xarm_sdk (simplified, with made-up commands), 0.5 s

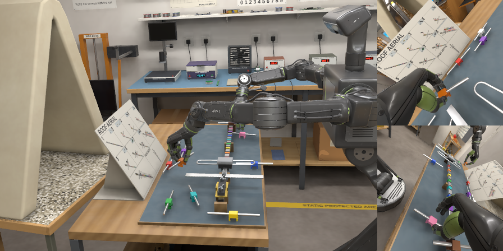R 418 -402 71, -2 0 -100, 27 96 0, 32, tips 15 24 125, 24 70 125, 6 70 125, -10 40 66, -21 39 59. L 630 105 115, 1 0 -100, -93 38 -1, 14, tips 15 -31 124, 24 -60 125, 6 -61 125, -10 -41 58, -21 -41 53. Base. Camera 378 1431 683, 15 -94 -31, -99 -14 -5
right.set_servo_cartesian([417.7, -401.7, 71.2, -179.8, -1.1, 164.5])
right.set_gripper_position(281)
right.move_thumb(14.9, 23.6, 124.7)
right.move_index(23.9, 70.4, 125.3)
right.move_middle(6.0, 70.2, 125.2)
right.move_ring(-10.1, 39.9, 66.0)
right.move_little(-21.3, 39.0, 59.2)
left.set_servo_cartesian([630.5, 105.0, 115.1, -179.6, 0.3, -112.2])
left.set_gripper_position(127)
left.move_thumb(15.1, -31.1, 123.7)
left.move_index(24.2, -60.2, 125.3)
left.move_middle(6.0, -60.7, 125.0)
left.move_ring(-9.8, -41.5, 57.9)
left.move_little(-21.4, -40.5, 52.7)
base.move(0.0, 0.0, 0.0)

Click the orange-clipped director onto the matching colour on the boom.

right.set_servo_cartesian([418.7, -400.9, 60.6, -180.0, -1.0, 164.5])
right.set_gripper_position(278)
right.move_thumb(15.1, 23.6, 124.7)
right.move_ring(-10.2, 39.8, 66.0)
right.move_little(-21.0, 39.1, 59.3)
left.set_servo_cartesian([539.3, -8.6, 115.9, -180.0, -0.3, -151.8])
left.set_gripper_position(2)
left.move_thumb(17.3, -54.2, 114.6)
left.move_index(21.5, -46.8, 120.5)
left.move_middle(5.4, -48.9, 119.9)
left.move_ring(-9.8, -42.2, 56.3)
left.move_little(-21.3, -41.4, 51.4)
base.move(0.1, 0.0, 0.0)
